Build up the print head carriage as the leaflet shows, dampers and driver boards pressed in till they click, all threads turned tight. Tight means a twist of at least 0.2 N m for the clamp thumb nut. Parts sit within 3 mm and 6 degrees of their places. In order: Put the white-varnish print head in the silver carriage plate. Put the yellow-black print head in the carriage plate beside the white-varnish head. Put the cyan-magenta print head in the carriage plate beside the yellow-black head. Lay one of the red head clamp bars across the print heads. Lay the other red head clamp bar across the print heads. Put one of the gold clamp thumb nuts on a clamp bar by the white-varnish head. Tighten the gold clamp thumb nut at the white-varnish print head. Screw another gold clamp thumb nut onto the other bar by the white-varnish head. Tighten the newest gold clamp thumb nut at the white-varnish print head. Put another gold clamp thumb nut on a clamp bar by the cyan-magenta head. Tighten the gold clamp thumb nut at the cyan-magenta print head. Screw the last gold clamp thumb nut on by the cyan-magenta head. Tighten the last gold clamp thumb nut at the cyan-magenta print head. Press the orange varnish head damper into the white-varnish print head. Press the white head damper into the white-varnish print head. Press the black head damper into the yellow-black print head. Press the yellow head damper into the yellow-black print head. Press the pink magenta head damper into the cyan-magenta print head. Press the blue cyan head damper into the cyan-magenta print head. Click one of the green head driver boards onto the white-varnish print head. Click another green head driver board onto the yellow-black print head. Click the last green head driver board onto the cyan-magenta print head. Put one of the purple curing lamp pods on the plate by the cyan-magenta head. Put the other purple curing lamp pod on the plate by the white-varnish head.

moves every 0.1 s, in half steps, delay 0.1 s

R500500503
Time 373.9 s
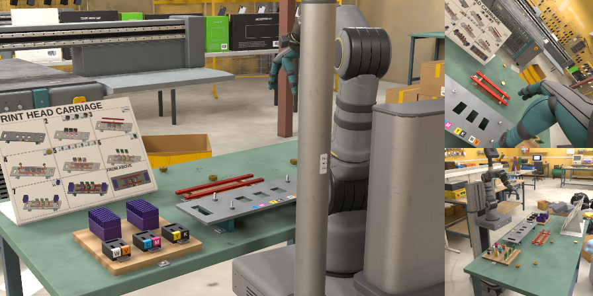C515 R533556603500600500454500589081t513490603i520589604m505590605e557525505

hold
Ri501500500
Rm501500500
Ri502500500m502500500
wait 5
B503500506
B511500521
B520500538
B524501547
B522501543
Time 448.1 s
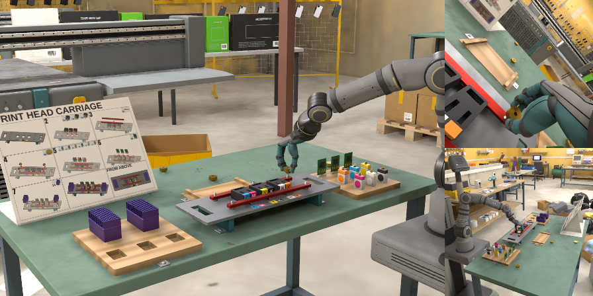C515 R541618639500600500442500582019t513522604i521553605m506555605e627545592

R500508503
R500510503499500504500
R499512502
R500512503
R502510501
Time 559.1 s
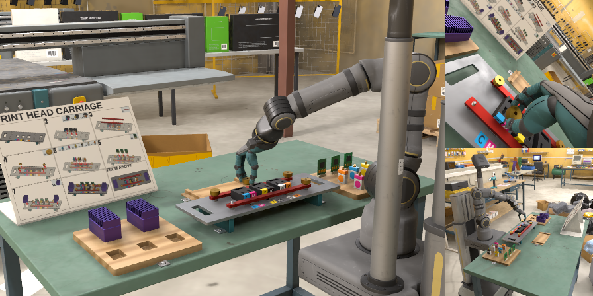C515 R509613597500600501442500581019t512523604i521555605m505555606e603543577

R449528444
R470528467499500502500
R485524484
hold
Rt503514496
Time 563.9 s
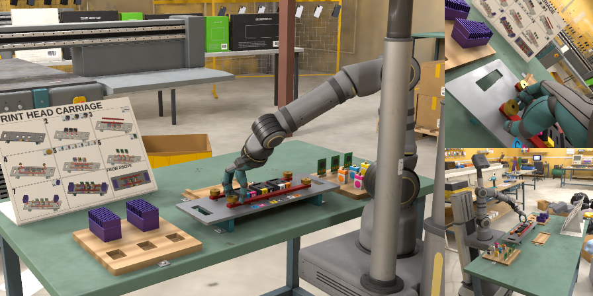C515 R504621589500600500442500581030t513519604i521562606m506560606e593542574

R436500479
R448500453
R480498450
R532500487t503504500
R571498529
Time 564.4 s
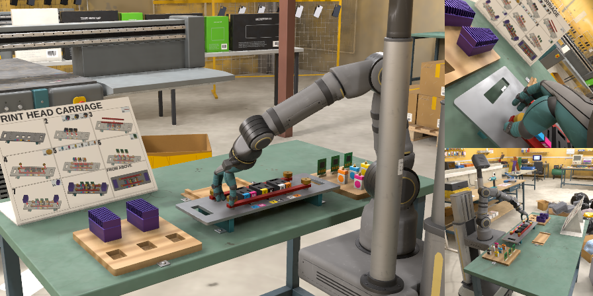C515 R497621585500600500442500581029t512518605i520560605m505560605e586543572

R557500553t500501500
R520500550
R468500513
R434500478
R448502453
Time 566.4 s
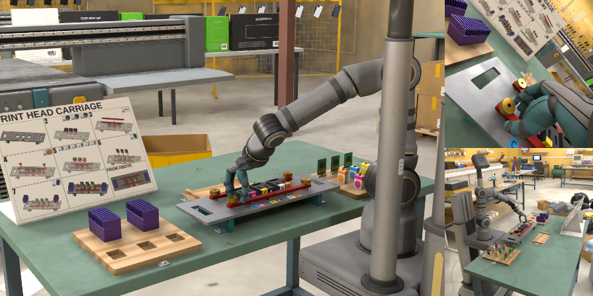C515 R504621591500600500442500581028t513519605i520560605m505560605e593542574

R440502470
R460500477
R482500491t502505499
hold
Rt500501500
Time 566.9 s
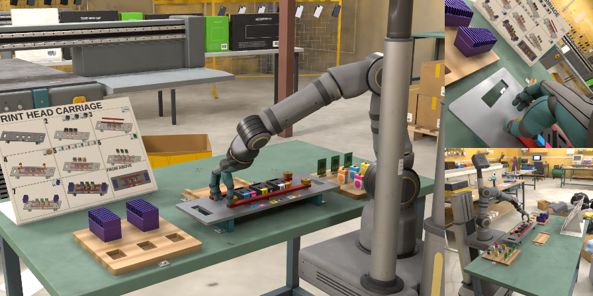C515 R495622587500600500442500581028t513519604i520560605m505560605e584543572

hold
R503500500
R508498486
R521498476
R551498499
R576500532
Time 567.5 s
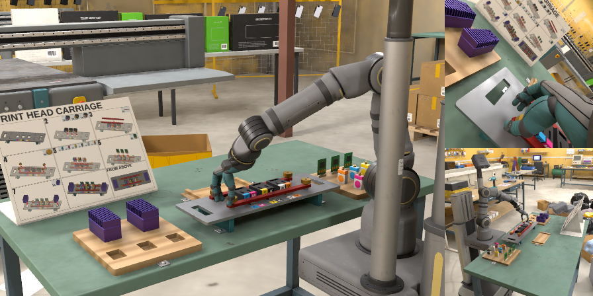C515 R496622585500600500442500581028t513519605i520560605m505560605e585543572

R557500553
R520502550498502499500
R469500514
R436500479
R448500453
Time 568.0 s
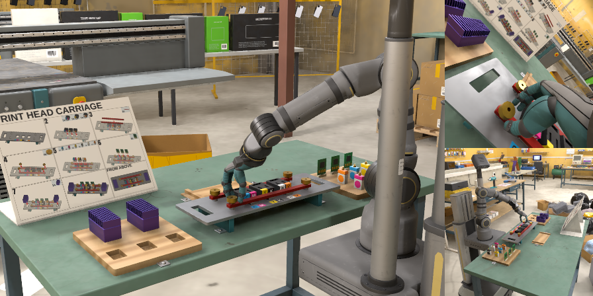C515 R502622590500600500442500582028t512519605i520560605m505560605e592542574

R480500450
R532500487t503504500
R569498527t501501500
R557500553
R520500550
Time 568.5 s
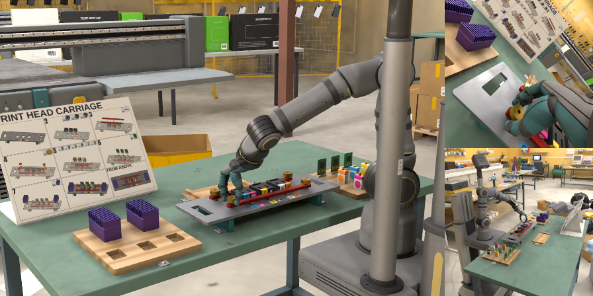C515 R501622586500600500442500581030t513519605i520560605m506564606e590542573

R468502516
R434500478
R448500453
R480500450
R532500487t503504499
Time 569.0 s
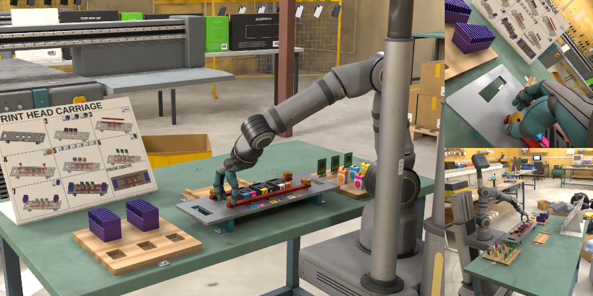C515 R497622586500600500442500582030t511517605i520560605m505560605e587543572

R571500529t501501500
R557500553
R520500550
R468500513
R434500478
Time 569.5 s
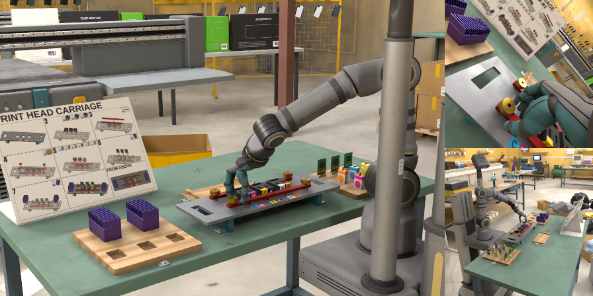C515 R504622590500600500442500582029t513519605i521561605m505560605e593542574

R448500453
R481500453
R534500488t502503499
R571500529e569496525
R557500553
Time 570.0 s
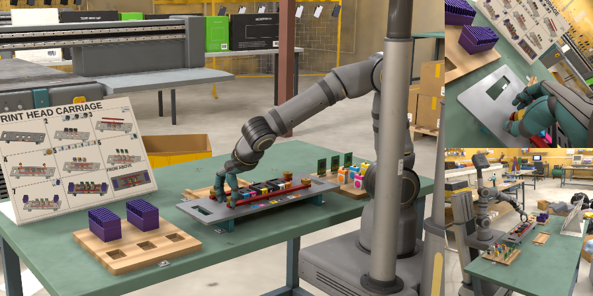C515 R499622585500600500442500582030t513519604i520560605m506562606e587543572

R519500547
R468500513
R435500476
R448500453
R480500450
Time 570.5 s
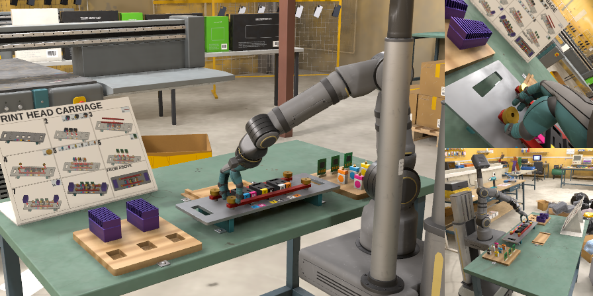C515 R500622590500600500442500582031t510517604i520560605m505560605e589543573

R532500487t502503500
R570500530
R557500553
R520500550
R468500513
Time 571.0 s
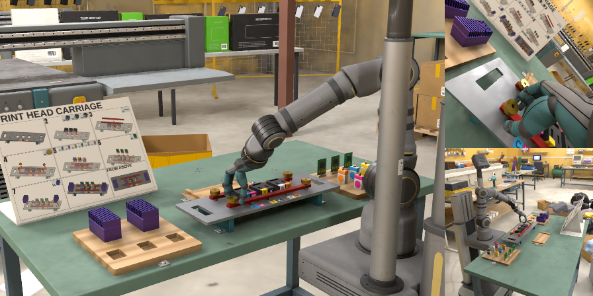C515 R504622589500600500442500582029t513519604i521562606m506560606e593542574

R434500478
R448500453
R480500450
R534500488
R571500529
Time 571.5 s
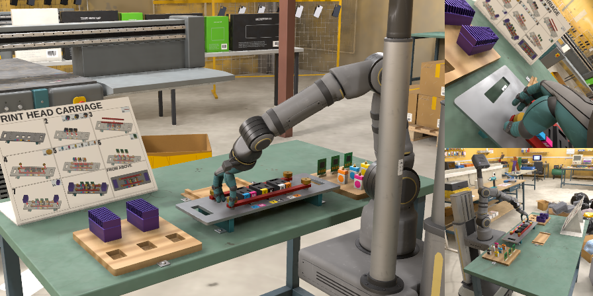C515 R497622585500600500442500582029t512518604i520560605m505560605e586543572

R557500553
R525500554
R499500537
R492500521
hold
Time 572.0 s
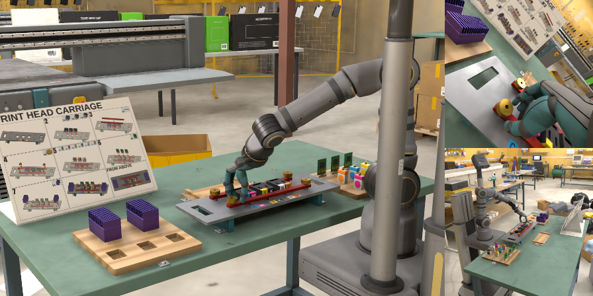C515 R504622592500600500442500582028t513519604i520560605m505560605e593542574

hold
hold
hold
R468500479
R444500458
R449500441
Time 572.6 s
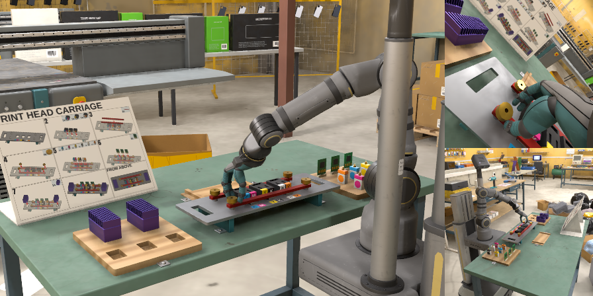C515 R502622591500600500442500582028t512519604i520560605m505560605e591542574

R478500446
R532500487
R571498529
R559498552
R518500549
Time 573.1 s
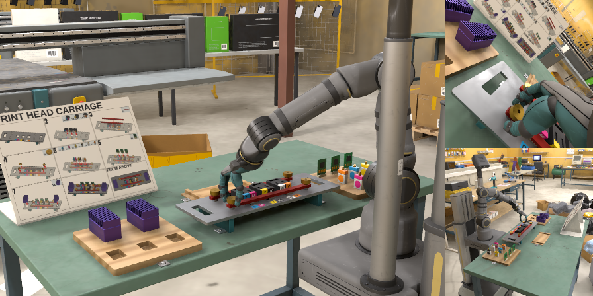C515 R502622587500600500442500582031t513519604i521562606m506562606e590542573

R468500513
R436500479
R448500453
R480500450
R532500487
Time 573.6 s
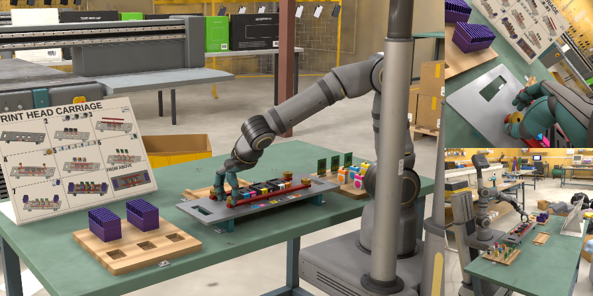C515 R498622587500600500442500582031t511516604i520560605m505560605e587543572

R571498529e568494529
R557500553
R520502550
R468502513
R435500476
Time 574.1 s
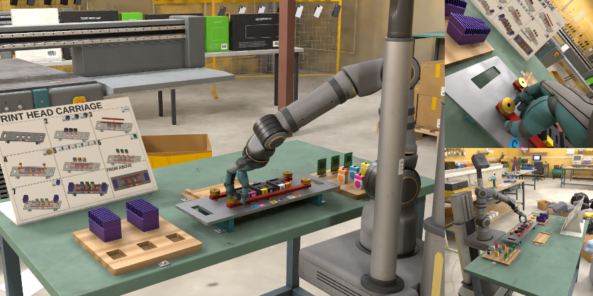C515 R504622591500600500442500582028t513519604i520560605m505560605e593542575

R448500453
R482498451
R534500488
R571498529
R556500552
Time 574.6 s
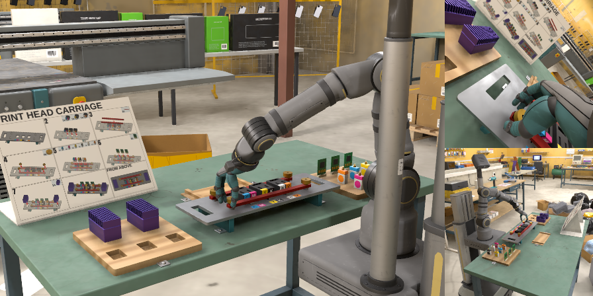C515 R499622585500600500442500582030t513519604i520560605m506562606e587543572

R520500550
R468500513
R436500479
R448500453
R480500450
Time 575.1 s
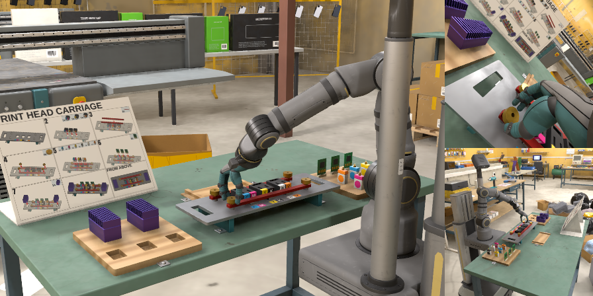C515 R499622589500600500442500582032t510515605i520560605m505560605e589542573

R534500488
R571498529
R557498553
R518500549
R466500515
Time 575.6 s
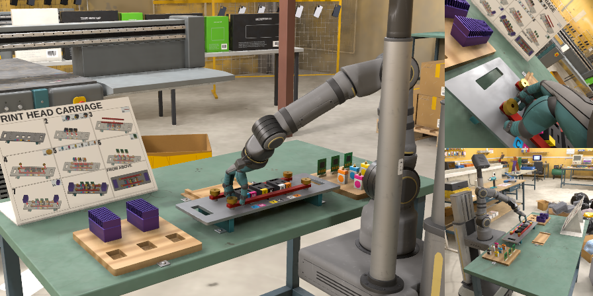C515 R504622589500600500442500582029t513519604i521562606m506560606e593542575

R434500478
R448500453
R482500451
R534500488
R571498529
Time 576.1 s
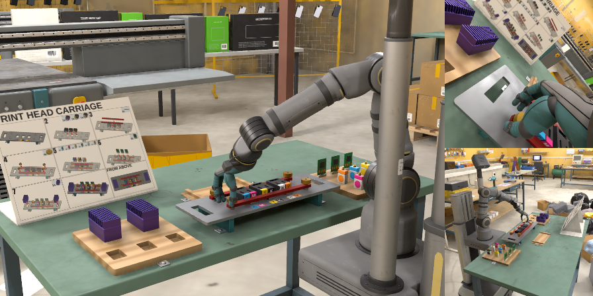C515 R497622585500600500442500582029t513519604i520560605m505560605e586543572

R557498553
R520500550
R468500513
R434500478
R448500453
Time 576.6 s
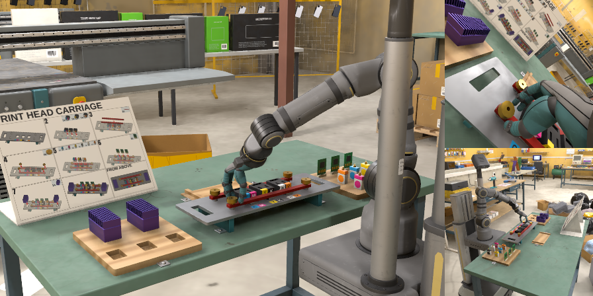C515 R502622590500600500442500582029t513519604i520560605m505560605e592542574

R476500449
R509500482
R526500515
R527500528
hold
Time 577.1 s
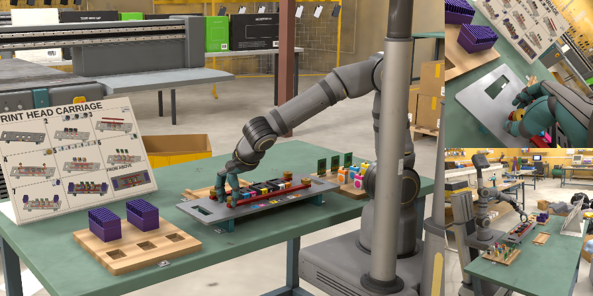C515 R499622586500600500442500582029t513519604i520560605m506560606e587543572

hold
hold
hold
R500498503t500502500i500497500m500497500
R499496502t500504500i500495500m500495500
Rt500504500i500495500m500495500
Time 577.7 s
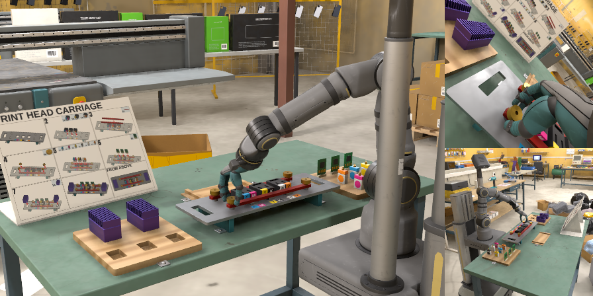C515 R501622587500600500442500582026t513520604i520558605m505558605e589542573

R499496502t500504500i500495500m500494500
Rt499500500i500499500m500499499
R500498503500502500500t500509498i499496499m500495498
R500498503500518500500t501518495i498492497m499492496
R500498503500536500500t502523492i498489496m499489495
R500498503500552500500
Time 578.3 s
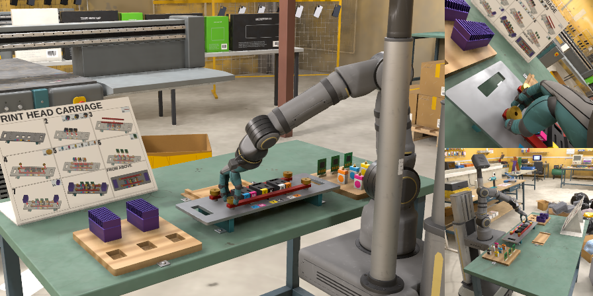C515 R500622588500600500444500583020t513522604i520554605m505555605e589542573

R500498503500558500500t502516495i499493498m500491497
R500498503500562500500
R502498504500562500500t503516495i499493498
R503498502500562500500t504519494i499492498m500489496e452514474
R503498502500562500500t505521493i498491497m499487495
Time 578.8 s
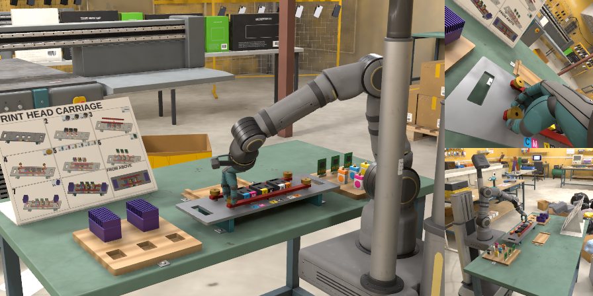C515 R500622588500600500478500598018t511524604i520553605m505556606e580544570

R503498502500562500500t506522492
R503498502500564500500i498491497
R503498502500564500500
R503498502500564500500
R503498502500562500500
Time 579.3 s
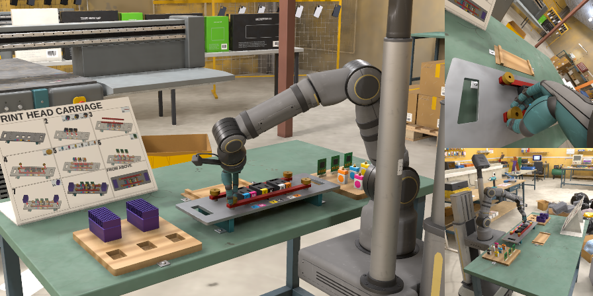C515 R500622588500600500516501599017t511524604i520552605m505556606e571547565

R504498501500560500500
R504498501500544500500t508522492m499486493
hold
R506498499498512499500
hold
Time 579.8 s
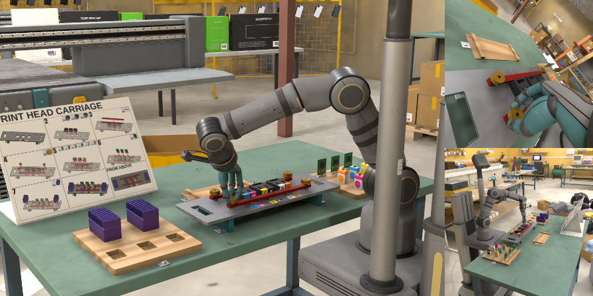C515 R500622588499600500552500585017t509524604i520551605m505557606e564551563

hold
Rt510522492m499485494
Rt508517495i498494498m499488496
R504498501500500500500t502506499i499498500m500496499
R500498503t499500500i500501500m500501500
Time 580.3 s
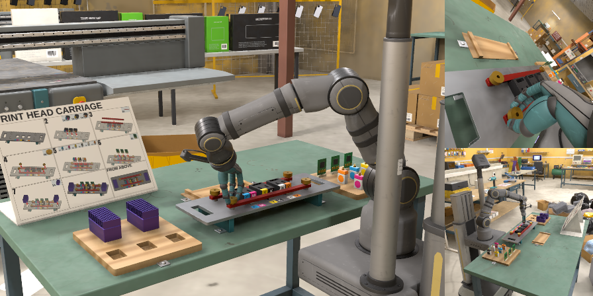C515 R500622588500600500553500585018t510524604i520551605m505557606e563551563

Rt500499500i500501500m500501500
R500498503t500499500i500502500m500502500
R500486503t501498500i500502500m500502500
R506474502t501495500i500507500m500505500
R527468501499496502500t502489500i500513500m500509499
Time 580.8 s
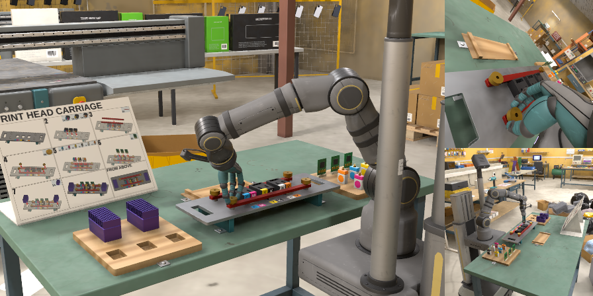C515 R500621588500600500553500585024t509521604i521554605m505560606e563551563

R556470499500494500500t502491500i500511500m500506499
R587476498500492500500t502495500i499507500
R611482496500490500500
R627488498500488500500t501500500
R626490505500486500500
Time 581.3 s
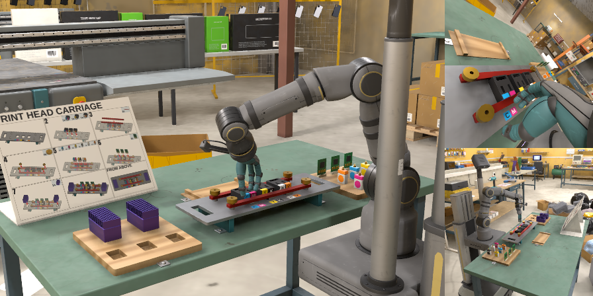C515 R513616588499600500550501587042t512512604i520566605m505566605e575545567

R576490532498484499500t501500500
R514490561500484497500
R455490573500486497500
R426492572501488498500
R425494556
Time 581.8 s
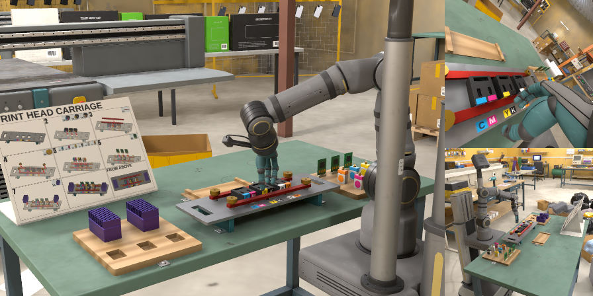C515 R521614595500600499541501591042t513512604i520567605m505566605e589543574

R439496541502494501500
R461498525
hold
hold
hold
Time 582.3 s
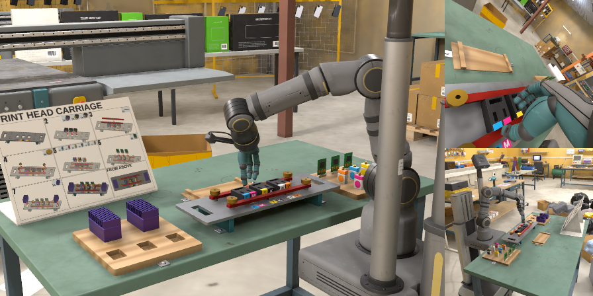C515 R511614602500600500538500593042t513512604i520567605m505566605e579544571

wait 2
Rt500499500i500501500
Rt500494501i499507501m499492497
Rt500487501i496515501m499478484
Rt500481500i495517500m499473468
Rt501483498i495515497m500480464
Rt500489498i496508498m501491474
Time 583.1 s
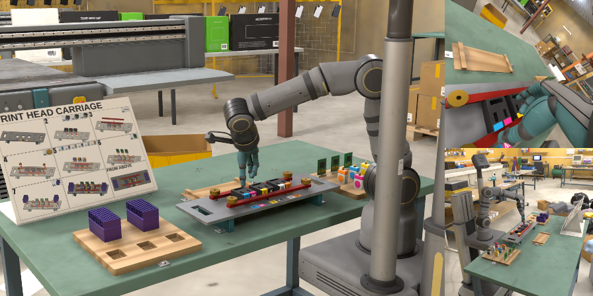C515 R511614602499600500538500593050t512500605i517581606m504545589e579544571

Rm501497491
Rm501499495
hold
B496501500
B483504500
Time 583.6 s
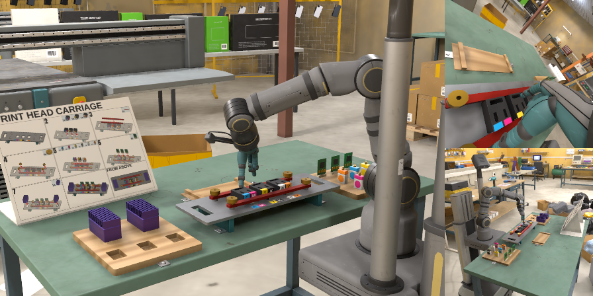C515 R511614602499600500538500593061t513489603i513589604m505536563e579544571

B468507500
R504496495500500500500 B458509500
R502496497 B456510500
B464508500
B479505500
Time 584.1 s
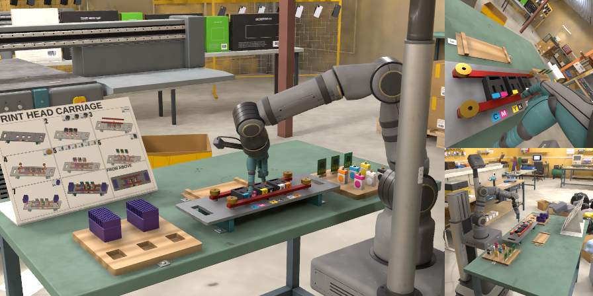C515 R516613589499600500538500593061t513489603i513589604m506536562e585544555

hold
hold
hold
hold
hold
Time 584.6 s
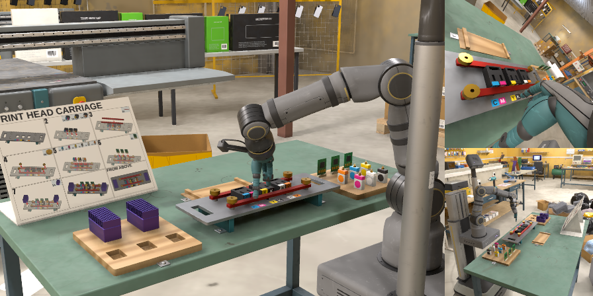C515 R519613582499600500538500593061t513489603i513589604m506536562e587544550

hold
R512500517500496500500t500503501i500492502
R526500532500492500500t500509501i500487501
R548500556500486500500t500511501i500485501
R565502577500480500500t500512500i500489500
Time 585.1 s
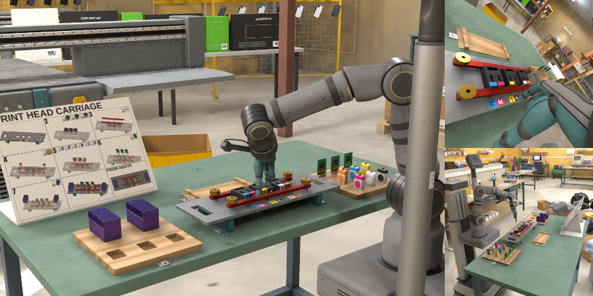C515 R521613584499600500535500594050t513495605i513578606m506536562e589544551

R580502596500472500500t500511500i500495500
R589504608500464500500t500511500i500495500
R596504615500458500500t500506500i500496500
R598504616500456500500t500504500e620514530
R600504616500454500500t500502500i500496500e616522525
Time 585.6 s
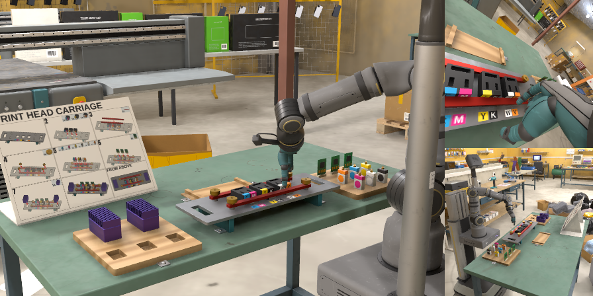C515 R537614603499600499515501599030t513510605i513568605m506536562e606543557

R600506616501452498500t501510499i501489499m500500498e611530519
R600506616501450498500t500502500i500497500m500501500e602534514
R598506616503450500500t500499500i500503500e595538514
R598504616502450501500e586542520
R598504616502452501500e581548529
